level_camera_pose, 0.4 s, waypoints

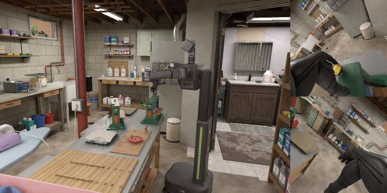R 215 281 2541, -18 98 -5, -97 -17 17, 80, tips 13 -7 104, 17 86 105, 3 85 105, -11 86 102, -23 85 87. L 114 421 2183, 0 100 0, 27 0 -96, 43, tips 12 -2 105, 12 -78 105, 5 -36 62, -9 -34 55, -18 -34 49. Base. Camera 667, 0 20 98, 100 -2 0
R554570885482598495403483517080t500500500i500500500m500500500r500500500l500500500 L529605796500600500527500404043t500500500i500500500m500500500r500500500l500500500 B500500500

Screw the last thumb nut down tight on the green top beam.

R554570885483598495403483517081t500499500m500501500l500499501 L530606789501600500527499404041i500504501l500501501
